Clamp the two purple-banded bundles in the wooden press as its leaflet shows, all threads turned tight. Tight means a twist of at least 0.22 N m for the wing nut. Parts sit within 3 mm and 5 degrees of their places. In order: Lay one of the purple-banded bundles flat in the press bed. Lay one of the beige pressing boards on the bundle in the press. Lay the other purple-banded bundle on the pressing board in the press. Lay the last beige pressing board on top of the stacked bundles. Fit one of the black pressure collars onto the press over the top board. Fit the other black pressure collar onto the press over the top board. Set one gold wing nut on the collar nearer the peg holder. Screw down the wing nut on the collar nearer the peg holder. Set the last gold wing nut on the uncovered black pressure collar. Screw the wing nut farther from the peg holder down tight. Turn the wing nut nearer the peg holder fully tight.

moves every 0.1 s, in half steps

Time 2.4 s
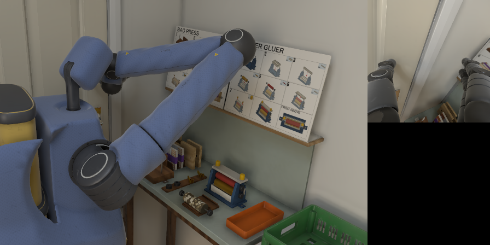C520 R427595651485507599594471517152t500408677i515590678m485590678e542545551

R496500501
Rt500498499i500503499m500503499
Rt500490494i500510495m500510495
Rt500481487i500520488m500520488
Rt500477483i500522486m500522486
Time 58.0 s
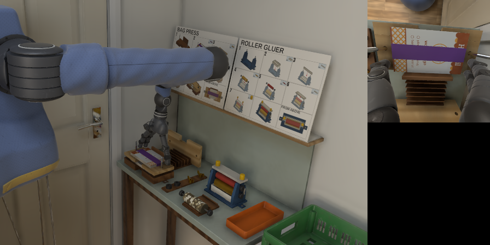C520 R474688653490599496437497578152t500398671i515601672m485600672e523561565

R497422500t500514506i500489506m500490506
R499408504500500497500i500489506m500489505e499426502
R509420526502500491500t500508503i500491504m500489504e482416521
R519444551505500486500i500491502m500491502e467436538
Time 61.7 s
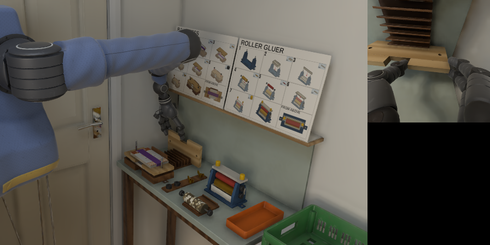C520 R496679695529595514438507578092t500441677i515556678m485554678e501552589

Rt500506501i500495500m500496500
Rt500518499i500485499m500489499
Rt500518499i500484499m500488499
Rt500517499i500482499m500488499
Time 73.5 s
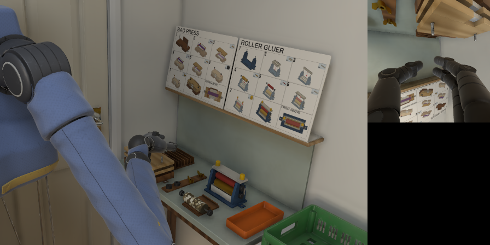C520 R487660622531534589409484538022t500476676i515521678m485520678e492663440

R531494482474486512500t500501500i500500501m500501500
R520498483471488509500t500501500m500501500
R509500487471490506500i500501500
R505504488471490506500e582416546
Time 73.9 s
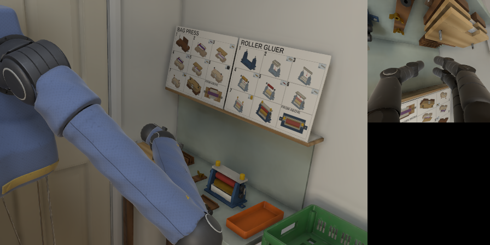C520 R491660619523552583407487534021t500478676i515521678m485521678e514642442

R501506490468492506500
R499508489466492505500
R498508490466492505500
R498508490466490505500
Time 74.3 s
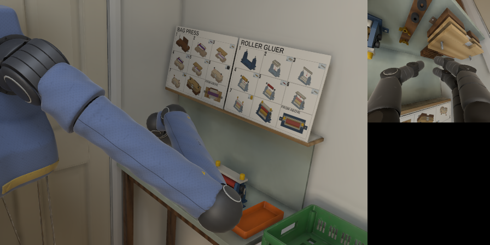C520 R492663616517569571406491532021t500478676i515521678m485521678e527630456

R498508490462490507500
R496508489459490507500
R497506492464492505500
R495506493469494505500e527454579
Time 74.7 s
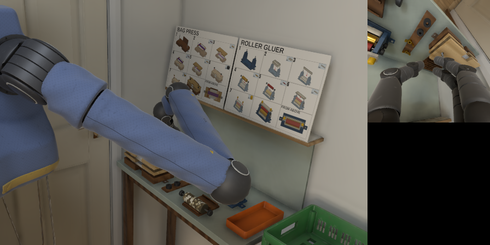C520 R493665613511584553404495527021t500478676i515521678m485521678e534622475

R494506495473494503500e534432564
R494504495475494505500e539412555
R494504495475494505500e536410550
R497504495476496503500e530412550
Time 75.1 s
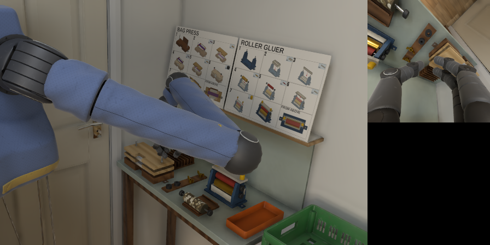C520 R493667611508592539403498524021t500478676i515521678m485521678e541606487

R494504495476494503500e526416549
R495504493476494503500e522418548
R498502493475494505500e516414551
R499504492472494505500e511416557
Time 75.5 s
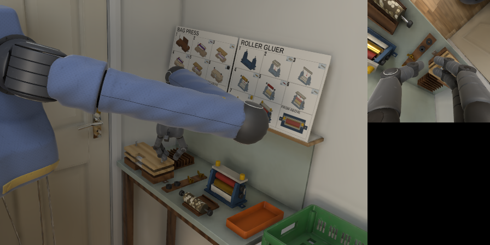C520 R493669609504597522402500520021t500478676i515521678m485521678e546587498

R498510490470492503500e505418568
R498518490468492504500e500428569
R499536492473492503500e495436567
R498562496482490503500e494448553
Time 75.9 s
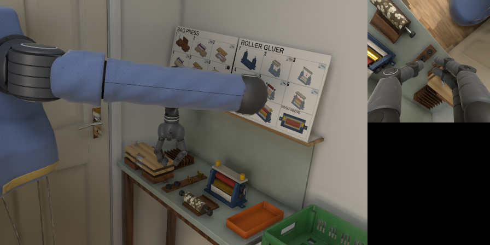C520 R494676607502600503401501514021t500478676i515521678m485521678e546571513

R498568496492490501500e494462537
R498556499e495470527
R498534499500496500500e497480516
R497512500
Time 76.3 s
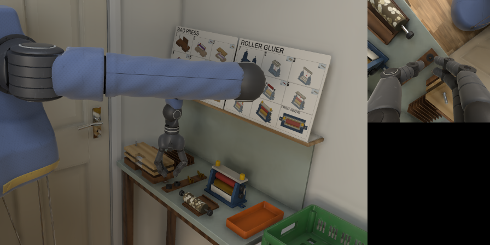C520 R494687606501600500400501510021t500478676i515521678m485521678e545564520

hold
hold
hold
hold
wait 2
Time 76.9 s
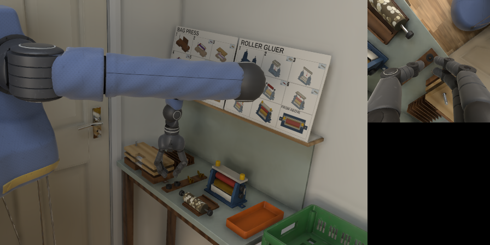C520 R494687606501600500400501510021t500478676i515521678m485521678e545564520

R496512499
R496528499
R498542499
R498546499
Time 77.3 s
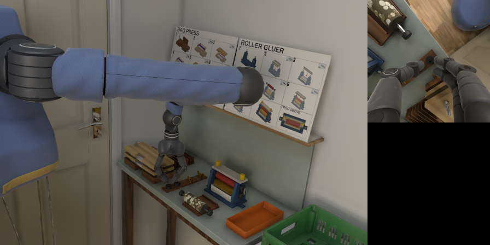C520 R494694606501600500400501510021t500478676i515521678m485521678e545568520

R497542497
R496532499
R497520500
R497512500
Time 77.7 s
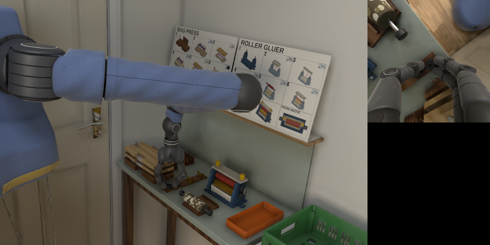C520 R494700606501600500400501510021t500478676i515521678m485521678e544572521

hold
hold
R498502499498502499500
R498500499t500504500i500497500m500497500
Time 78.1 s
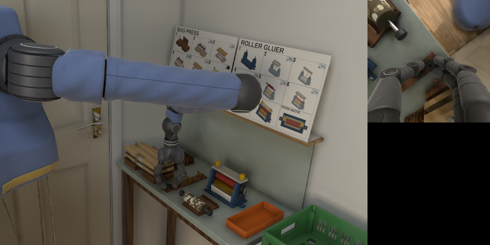C520 R494700606502600500401502510021t500478676i515521678m485521678e544573521

R497500500500500500500t500505500i500496500m500496500
hold
Rt500501500i500499500m500499500
Rt500504498i500498499m500498499
Rt500506497i500496498m500496498
hold
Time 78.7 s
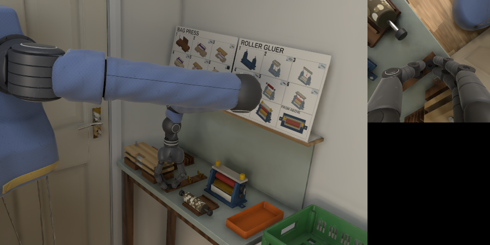C520 R494700606501600500401501510017t500481676i515520678m485520678e544573521

Rt500506498i500495499
R497500497m500496499
hold
hold
R498496499
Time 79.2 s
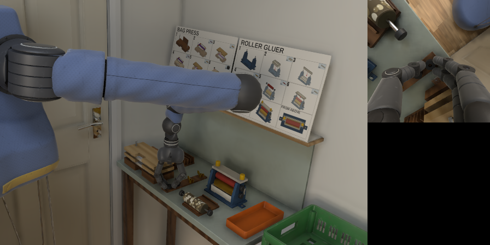C520 R494700606501600500401501510016t500481676i515519678m485519677e544573521

R498492499
R496484499e500488503
R494472500
R495452503
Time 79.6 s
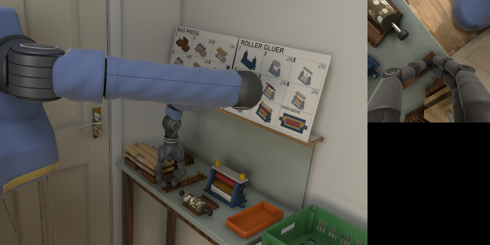C520 R494697606501600500401501510016t500481676i515519678m485519678e544570521

R493432508500498500500
R488414516498494499500
R480402525498492499500e496442523
R471410539499492502500
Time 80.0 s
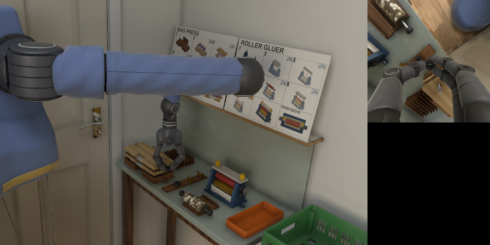C520 R491678610502600500400502506016t500481676i515519678m485519678e544561523

R464426553499492502500
R451452571500490500500
R442468587498490499500
R434486597498490499500
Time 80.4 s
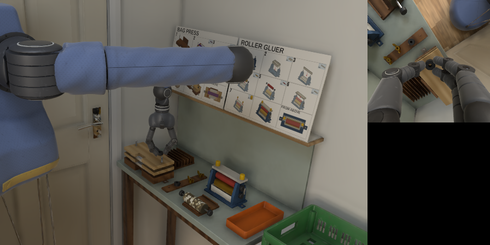C520 R481669626501600499400501499016t500481676i515519678m485519678e539555538

R430490604500490500500
R432492600500490500500
R432492600501490498500
R430494604503492500500
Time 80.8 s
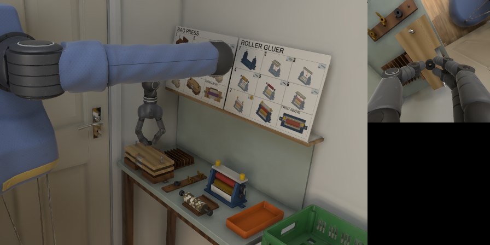C520 R467668648502600499400502492016t500481676i515519678m485519678e526556561

R430494604503492500500
R432492600503490500500
R441492589501490498500
R455494567
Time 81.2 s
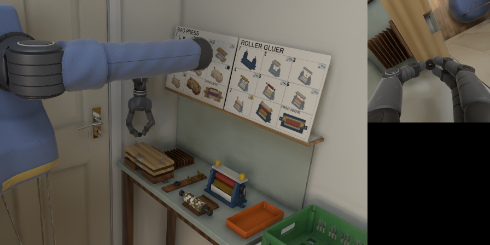C520 R455668667501600499401501486016t500481676i515519678m485520678e511556580

R469496542503496500500
R486496517503498500500
R496496505
hold
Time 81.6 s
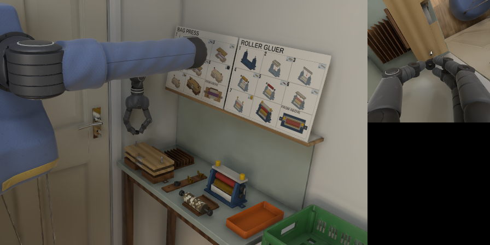C520 R451667673502600500401501484016t500481676i515519678m485520678e506557584

hold
hold
hold
hold
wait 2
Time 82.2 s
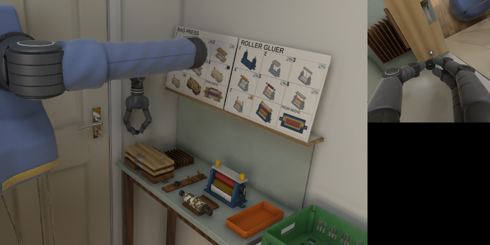C520 R451667673501600500401502484016t500481676i515519678m485520678e506557584

hold
hold
R497500497
hold
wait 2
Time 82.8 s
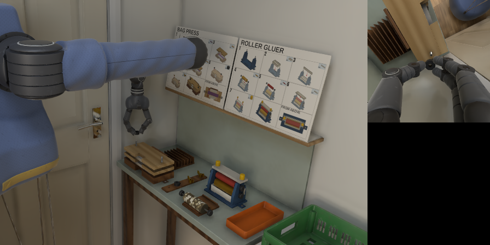C520 R451668672501600500401501484016t500481676i515519678m485519678e507557584

R497502497e498498506
R497508492
R498514485499500502500
R499522480
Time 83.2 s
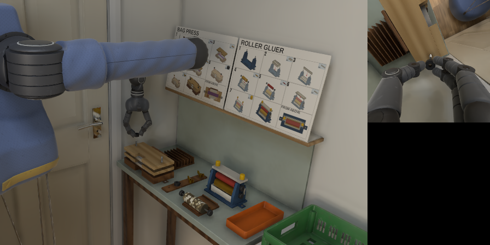C520 R451670670501600500401501484016t500481676i515519678m485519678e507557583

R498524485497500500500e492462509
R496522489e484446515
R495516496e488472511
R497524497e495496506
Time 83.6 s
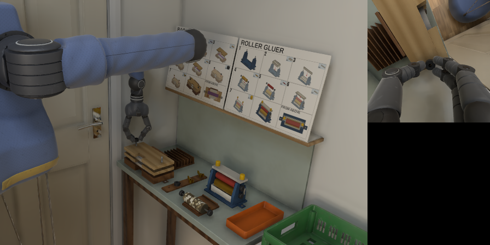C520 R451676668501600498401501484016t500481676i515519678m485519678e506551585

R498526499e489494509
R498526499e489502509
R497522500
R497512500
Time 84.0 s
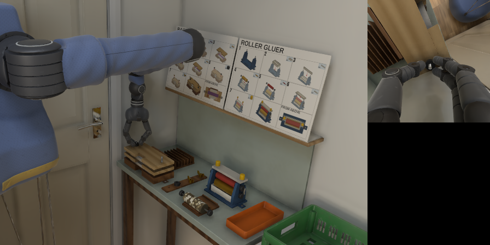C520 R451681668501600498401501484016t500481676i515519678m485519678e504550586

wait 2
Rt500504499m500497499
Rt500501500i500499500m500499500
Rt500499500i500501500m500501500
Rt500498500i500502500m500502500
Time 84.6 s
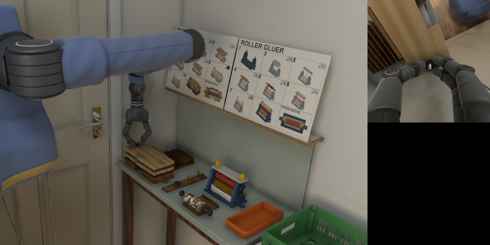C520 R451681668501600499401501484017t500480676i515520678m485520678e504551586

Rt500496500i500504500m500504500
hold
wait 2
Rt500498500i500502500m500502500
Rt500498500i500502500
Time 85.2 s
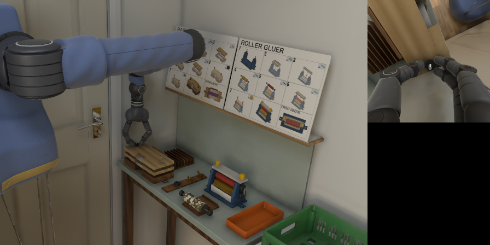C520 R451681668501600499401501484022t500478676i515522678m485523677e504551586

Rt500498500i500502500m500502500
Rt500498501i500502501
Rm500502501
Ri500502501
R497490500m500500501
R497474500
R498450499i500501500m500498500
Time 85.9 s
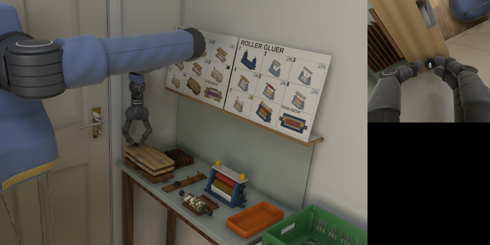C520 R451678668501600499401501484027t500476677i515525678m485524678e504550586

R502432491t500502500i500497500m500496500
R518440476t500503499i500497499m500498499
R534460461500502500500t500502500i500497500m500498500e537472461
R553480443500506500500t500503499i500498499m500498499e549482447
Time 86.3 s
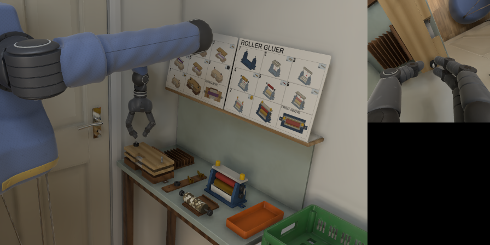C520 R457667662501600499401501485022t500478676i515522678m485522678e510542580

R565494429500506500500t500499500i500500501m500501500
R570504420499506502500t500499500i500499500m500499500
R570506420499506502500
R570504423498506499500e556502424
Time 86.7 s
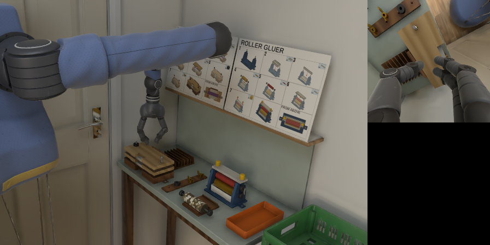C520 R473668646500600499401500490021t500477676i515521678m485521678e524541563

R568502422498506499500e551494420
R568502422500506500500e550496416
R570504420500506500500
R573500423
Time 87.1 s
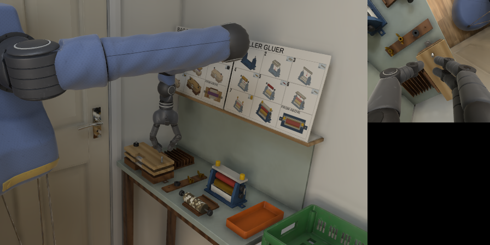C520 R486669631501600500400501494021t500477676i515521678m485521678e535540545

R567508423498504499500m500501500
R565512429498506499500e532504424
R554522438498506499500
R536548459500506500500
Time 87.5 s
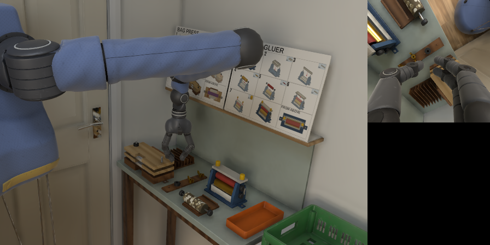C520 R501674615501600500400501498021t500477676i515521678m485521678e542541528

R516570479500506500500
R504564493498506499500
R498544499
R496520499
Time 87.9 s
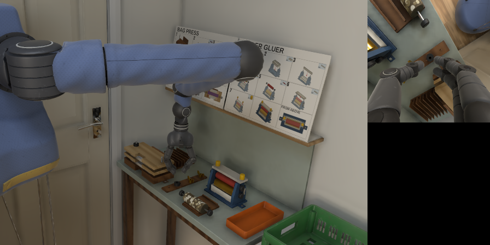C520 R503686613501600499400501501021t500477676i515521678m485521678e543550527

R496502499501500498500
R497496497
hold
hold
hold
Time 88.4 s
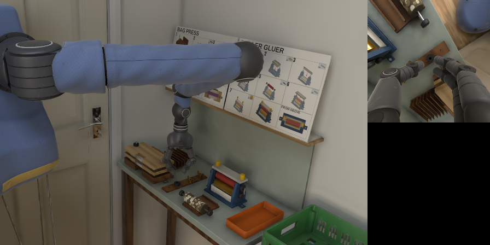C520 R503686613501600499400501501021t500477676i515521678m485521678e543550527

hold
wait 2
R496496502
hold
hold
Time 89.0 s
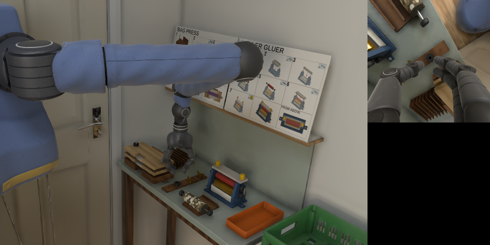C520 R503686613501600499400501501021t500477676i515521678m485521678e543550527

hold
R496512499e499506504
R496528499e499514507
R497540500501502498500
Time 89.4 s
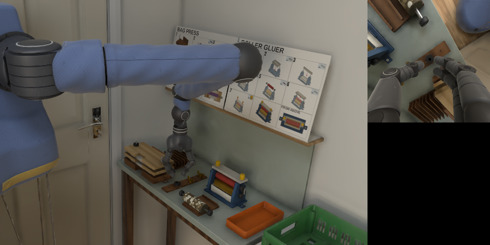C520 R502690613501600499400501501021t500477676i515521678m485521678e543551528

R497544500
R497542497
R498532499
R497522500
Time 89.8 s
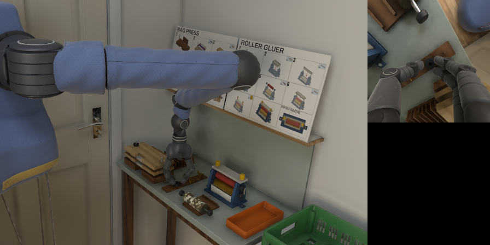C520 R502698613501600500400501502021t500477676i515521678m485521678e542557529

R496512499
R496504499
hold
Rt500504500i500495500m500496500
hold
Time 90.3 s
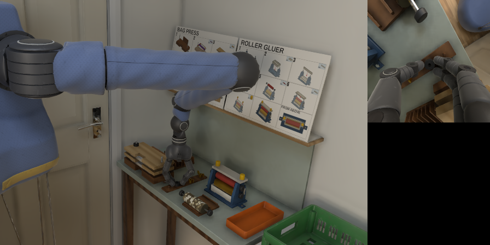C520 R502700613501600500400501502020t500478676i515520678m485521678e542559530

R500498500t500504500m500496500
Rt500499500i500501500m500496500
Rt500501500i500498500m500499500
Rt500505498i500496498m500498499
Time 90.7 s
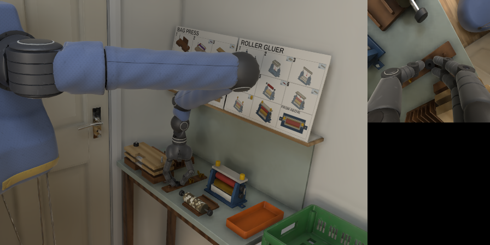C520 R502700613501600500400501502018t500479677i515520678m485518678e542559530

Rt500507498i500494499m500497499
hold
Ri500495499
hold
hold
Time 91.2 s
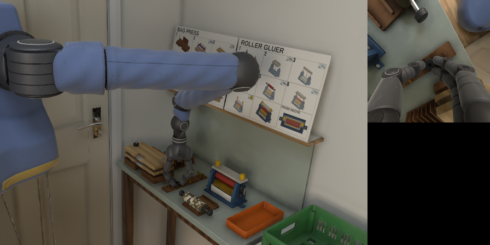C520 R502700613501600500400501502016t500480676i515519678m485518678e542559530

R498492499m500496498
R498482499
R497464500
R494448500
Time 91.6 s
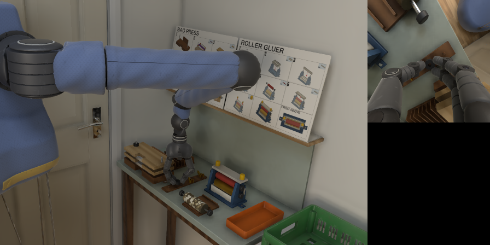C520 R502697613502600500400502502015t500480676i515519678m485517677e542557529

R493428502
R492412506t500505498m500498499e504452490
R487406512t500504499m500499500e500448497
R481412518t500505498e495450509
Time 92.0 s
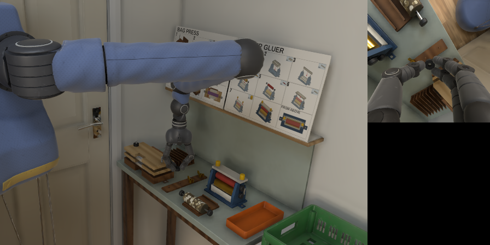C520 R501680614502600500400502502016t500480676i515519678m485517677e543547527

R465428533i500495498m500497499e488462529
R451448550t500506498e479472551
R439468561i500494498
R436476567
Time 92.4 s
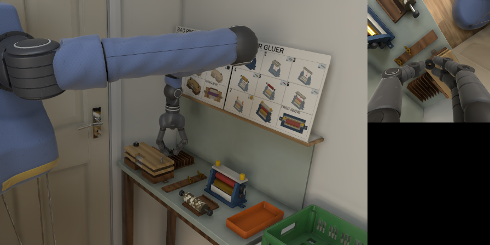C520 R492669624502600500400502502015t500480676i515519678m485517677e539540537

R448486550
R467494529
R484496512
R495496503
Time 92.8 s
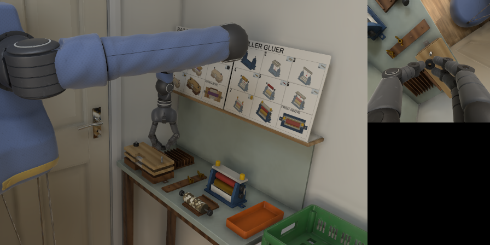C520 R485667631502600500400502502015t500480676i515519678m485517677e534540546

hold
hold
hold
hold
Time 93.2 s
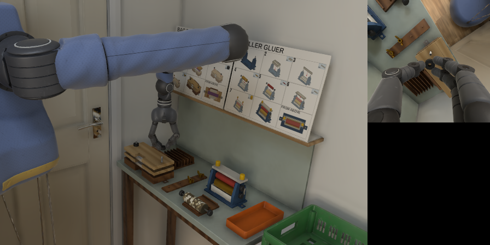C520 R485667632502600500400502502015t500480676i515519678m485517677e534540546

hold
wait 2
R495502496
R497508492
R495516485498500499500
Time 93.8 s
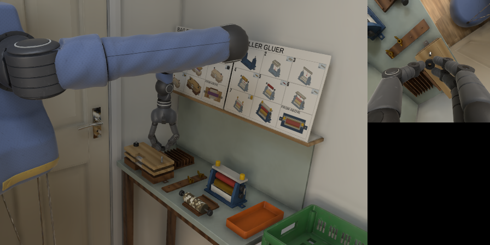C520 R485668631502600500400502502015t500480676i515519678m485517677e535541545

R496522480496500499500
R495522485
R497520492498500499500e499510504
R498520496
